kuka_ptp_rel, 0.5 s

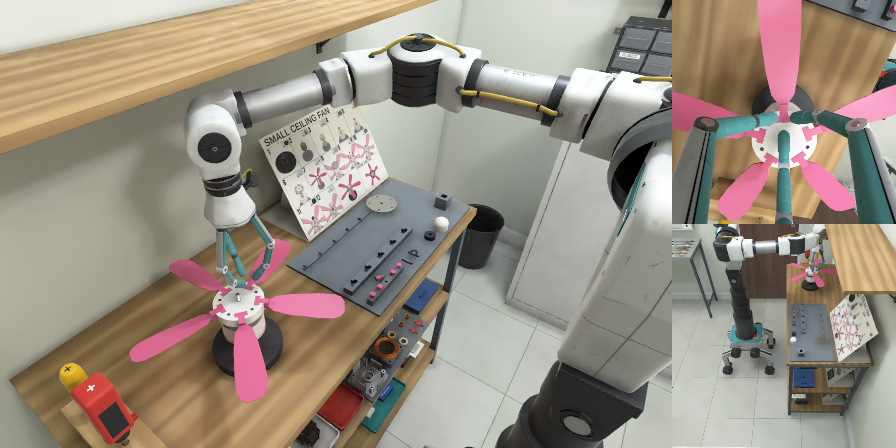R joints 94 2 -103 59 -80 83 70, 574 117 975, -3 -3 -100, -97 24 2, 18, tips 0 -15 200, 13 8 199, -13 7 200. Torso joints 411. Base. Camera 95 470 1544, 47 -63 -61, -80 -60 0

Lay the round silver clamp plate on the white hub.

PTP_REL {A1 0.17, A2 0.79, A3 0.05, A4 0.81, A5 0.04, A6 0.04, A7 0.75}
GRIP(19.0)
SET_thumb({thumb_x 0.0, thumb_y -1.8, thumb_z -0.1})
SET_index({index_x 1.0, index_y 0.4, index_z 0.0})
SET_middle({middle_x -0.9, middle_y 0.5, middle_z 0.0})
